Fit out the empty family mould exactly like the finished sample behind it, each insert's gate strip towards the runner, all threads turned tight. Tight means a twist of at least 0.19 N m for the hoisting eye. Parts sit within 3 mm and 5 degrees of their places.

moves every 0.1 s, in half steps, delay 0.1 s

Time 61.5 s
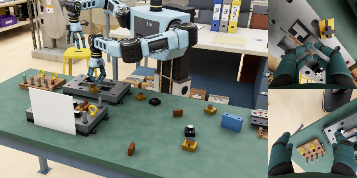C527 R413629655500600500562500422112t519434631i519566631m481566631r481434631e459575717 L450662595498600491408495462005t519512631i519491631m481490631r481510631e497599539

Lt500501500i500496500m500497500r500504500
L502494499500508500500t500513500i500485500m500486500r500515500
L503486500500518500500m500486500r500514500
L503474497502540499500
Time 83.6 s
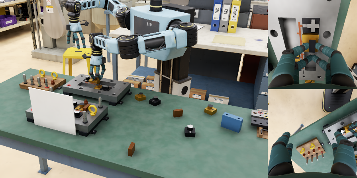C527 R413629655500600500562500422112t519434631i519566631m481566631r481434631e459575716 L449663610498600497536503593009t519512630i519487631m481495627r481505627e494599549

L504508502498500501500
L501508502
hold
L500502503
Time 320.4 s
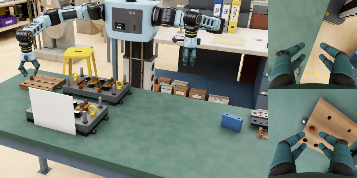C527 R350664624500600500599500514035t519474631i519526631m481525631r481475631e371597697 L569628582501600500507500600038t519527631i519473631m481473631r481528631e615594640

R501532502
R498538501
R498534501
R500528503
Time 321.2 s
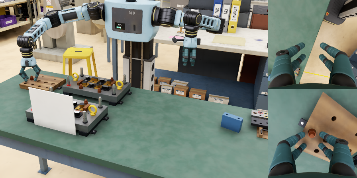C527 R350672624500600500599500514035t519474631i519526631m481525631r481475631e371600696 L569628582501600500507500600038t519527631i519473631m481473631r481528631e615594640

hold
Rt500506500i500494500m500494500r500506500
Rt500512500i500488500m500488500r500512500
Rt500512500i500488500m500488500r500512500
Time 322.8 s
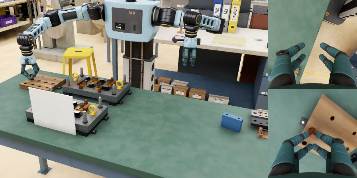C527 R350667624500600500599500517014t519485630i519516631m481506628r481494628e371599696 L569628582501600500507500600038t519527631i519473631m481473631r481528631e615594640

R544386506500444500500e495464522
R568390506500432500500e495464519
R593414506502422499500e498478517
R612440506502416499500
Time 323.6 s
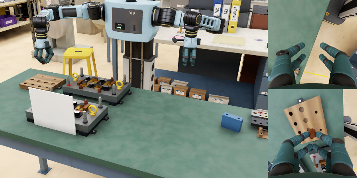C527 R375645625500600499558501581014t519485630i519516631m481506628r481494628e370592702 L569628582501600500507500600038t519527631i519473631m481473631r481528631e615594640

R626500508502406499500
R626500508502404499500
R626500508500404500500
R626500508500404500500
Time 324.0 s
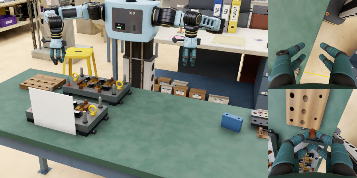C527 R397644626499600500504500600014t519485630i519516631m481506628r481494628e370593698 L569628582501600500507500600038t519527631i519473631m481473631r481528631e615594640

R626500508502406499500e506508441
R627500509502408499500
R629500508500410497500
R630502510500412497500
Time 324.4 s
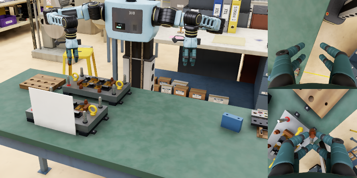C527 R415644627499600500460500591014t519485630i519516631m481506628r481494628e371595691 L569628582501600500507500600038t519527631i519473631m481473631r481528631e615594640

R630514510500414497500
R627530509500418500500
R612556506500426500500
R590578506499434498500
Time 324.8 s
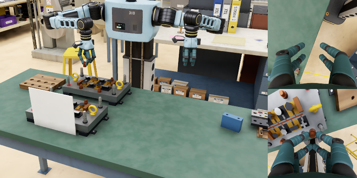C527 R435647627499600500422499563014t519485630i519516631m481506628r481494628e375598677 L569628582501600500507500600038t519527631i519473631m481473631r481528631e615594640

R558580504499450498500
R531570506499466498500
R511544504499480498500
hold
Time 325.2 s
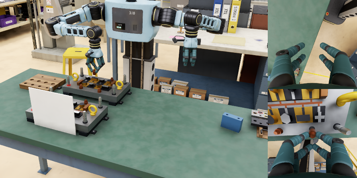C527 R445659628499600500408499539014t519485630i519516631m481506628r481494628e380605668 L569628582500600500507500600038t519527631i519473631m481473631r481528631e615594640

R500508503
hold
hold
hold
hold
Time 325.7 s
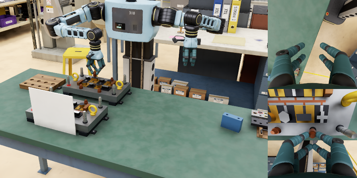C527 R445661628500600500407500537014t519485630i519516631m481506628r481494628e380606669 L569628582500600500507500600038t519527631i519473631m481473631r481528631e615594640

hold
R497498503
hold
hold
R498500504
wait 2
R500502503
R498506501
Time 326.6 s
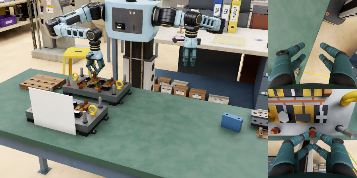C527 R445661628500600500407500537014t519485630i519516631m481506628r481494628e380606669 L569628582500600500507500600038t519527631i519473631m481473631r481528631e615594640

R500510500500500503500
R500510500
R498508501
R498508501
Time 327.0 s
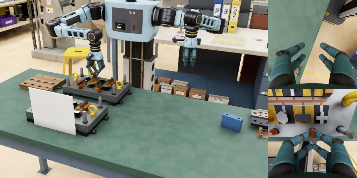C527 R445663628499600500407499537014t519485630i519516631m481506628r481494628e380606668 L569628582500600500507500600038t519527631i519473631m481473631r481528631e615594640

R498508504
R500508503
R500508503
R500508503
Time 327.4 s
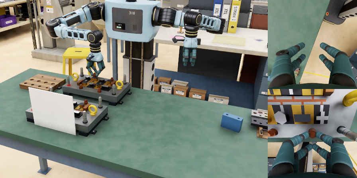C527 R445664628499600500407499537014t519485630i519516631m481506628r481494628e381607669 L569628582500600500507500600038t519527631i519473631m481473631r481528631e615594640

R500508503
R500508503
R500508503
hold
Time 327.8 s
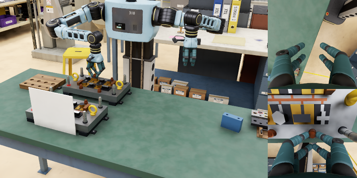C527 R445666628499600500407499537014t519485630i519516631m481506628r481494628e381608669 L569628582500600500507500600038t519527631i519473631m481473631r481528631e615594640

hold
hold
Rt500507497i500488495m500495497r500506497
Rt500501500i500498500m500499500r500501500
R498498501t500498500i500502500m500502500r500498500
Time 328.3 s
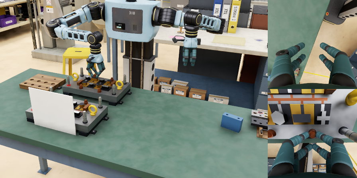C527 R445666628499600500407499537014t519485630i519516631m481506628r481494628e381608669 L569628582500600500507500600038t519527631i519473631m481473631r481528631e615594640

R498492501t500496500i500504500m500504500r500496500
R498474501t500492500i500508500m500510501r500489501
R497450503t500487500i500512500m500516502r500483502
R494412505t500491500i500508500m500516502r500484502
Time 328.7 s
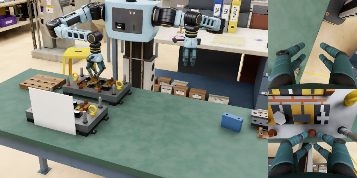C527 R445664628499600500407499537026t519479631i519521631m481512628r481488629e381607669 L569628582500600500507500600038t519527631i519473631m481473631r481528631e615594640

R484378506t500495500m500512502r500488502
R464356509r500493501e477432513
R437354515m500504501e466428541
R399380526e458436581
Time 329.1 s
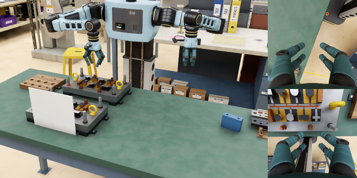C527 R442645628499600499407499537039t519472631i519528631m481526631r481474631e379601669 L569628582500600500507500600038t519527631i519473631m481473631r481528631e615594640

R369416533e454452621
R350452538
R347476538503500500500
R372490533
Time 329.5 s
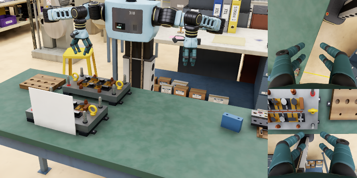C527 R419632633500600499407500537039t519472631i519528631m481527631r481473631e371591691 L569628582500600500507500600038t519527631i519473631m481473631r481528631e615594640

R404496525
R443498516
R471500509
hold
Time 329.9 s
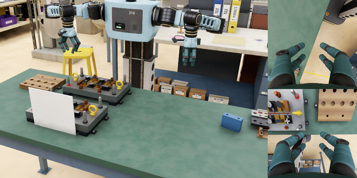C527 R407631636500600500407500537039t519472631i519528631m481528631r481473631e370589701 L569628582500600500507500600038t519527631i519473631m481473631r481528631e615594640

hold
hold
hold
hold
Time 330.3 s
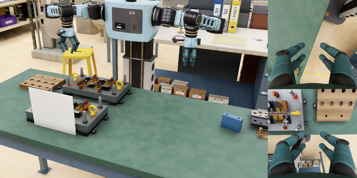C527 R406631637499600500407499537039t519472631i519528631m481528631r481473631e370589703 L569628582500600500507500600038t519527631i519473631m481473631r481528631e615594640

hold
hold
hold
hold
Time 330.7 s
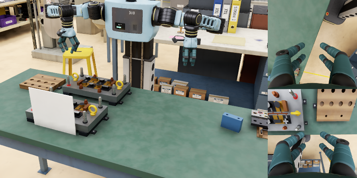C527 R406631637499600500407499537039t519472631i519528631m481528631r481473631e370589703 L569628582500600500507500600038t519527631i519473631m481473631r481528631e615594640

done
